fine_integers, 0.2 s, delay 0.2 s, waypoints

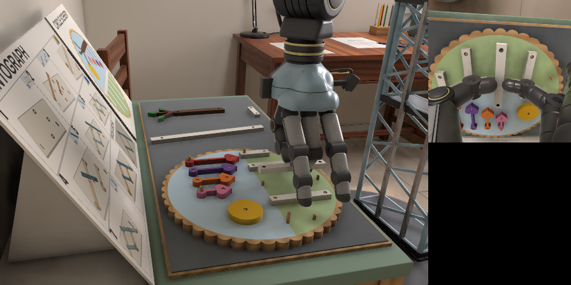R 567 354 816, 0 4 -100, 8 100 4, 6, tips 0 -16 158, 30 110 168, 0 14 160, -30 110 168. Camera 882 869 1123, -29 -86 -42, -95 31 2
56699,35359,81611,1321,31377,635,648,0,-1594,15762,3034,11010,16804,0,1384,15953,-3034,11016,16765

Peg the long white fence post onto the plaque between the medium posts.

56702,35357,80611,1321,31396,639,294,0,-1519,15658,3034,11002,16812,0,1171,15858,-3034,10992,16781
